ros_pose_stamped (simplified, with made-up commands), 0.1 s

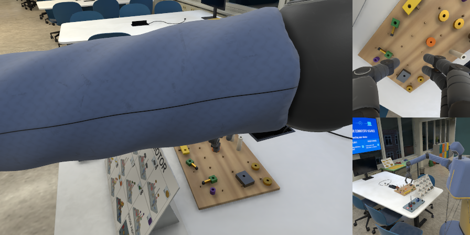R 743 -519 128, 3 0 -100, 100 -3 3, 52, tips 0 -38 176, 15 36 178, -15 36 178. Base. Camera 123 -710 650, 71 42 -56, 51 -86 -1
pose: {position: {x: 0.7432, y: -0.5194, z: 0.1279}, orientation: {x: 0.717, y: 0.697, z: 0.009, w: 0.010}}
gripper: {position: 0.0516}
thumb: {thumb_x: 0.0000, thumb_y: -0.0377, thumb_z: 0.1763}
index: {index_x: 0.0152, index_y: 0.0364, index_z: 0.1780}
middle: {middle_x: -0.0152, middle_y: 0.0365, middle_z: 0.1779}
base: {forward: 0.0000, left: 0.0000, turn_left: 0.000}

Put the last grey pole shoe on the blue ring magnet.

pose: {position: {x: 0.7312, y: -0.5721, z: 0.1100}, orientation: {x: 0.794, y: 0.608, z: 0.008, w: 0.010}}
thumb: {thumb_x: 0.0000, thumb_y: -0.0378, thumb_z: 0.1762}
index: {index_x: 0.0152, index_y: 0.0365, index_z: 0.1779}
middle: {middle_x: -0.0152, middle_y: 0.0365, middle_z: 0.1778}
base: {forward: 0.0000, left: -0.0001, turn_left: 0.000}
